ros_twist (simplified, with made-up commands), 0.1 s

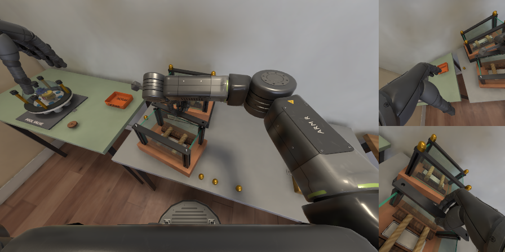R 492 57 225, -1 -8 -100, 91 -41 3, 21, tips 15 27 125, 21 63 126, 5 63 125, -12 58 121, -27 58 110. L 372 359 472, 0 0 -100, -100 0 0, 96, tips 15 12 123, 21 -106 124, 4 -106 125, -13 -107 122, -28 -104 102. Base. Head 0 51. Camera 70 3 649, 62 0 -79, 0 -100 0

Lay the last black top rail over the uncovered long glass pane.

right_twist: {linear: {x: 0.001, y: -0.001, z: -0.017}, angular: {x: 0.00, y: 0.00, z: 0.00}}
right_gripper: {position: 0.006}
right_thumb: {thumb_x: 0.000, thumb_y: 0.000, thumb_z: 0.000}
right_index: {index_x: 0.000, index_y: 0.000, index_z: 0.000}
right_middle: {middle_x: 0.000, middle_y: 0.000, middle_z: 0.000}
right_ring: {ring_x: 0.000, ring_y: 0.000, ring_z: 0.000}
right_little: {little_x: 0.000, little_y: 0.000, little_z: 0.000}
left_twist: {linear: {x: 0.000, y: 0.000, z: 0.000}, angular: {x: 0.00, y: 0.00, z: 0.00}}
left_gripper: {position: 0.096}
left_thumb: {thumb_x: 0.000, thumb_y: 0.000, thumb_z: 0.000}
left_index: {index_x: 0.000, index_y: 0.000, index_z: 0.000}
left_middle: {middle_x: 0.000, middle_y: 0.000, middle_z: 0.000}
left_ring: {ring_x: 0.000, ring_y: 0.000, ring_z: 0.000}
left_little: {little_x: 0.000, little_y: 0.000, little_z: 0.000}
cmd_vel: {linear: {x: 0.000, y: 0.000}, angular: {z: 0.00}}
head: {pan: 0.00, tilt: 0.00}
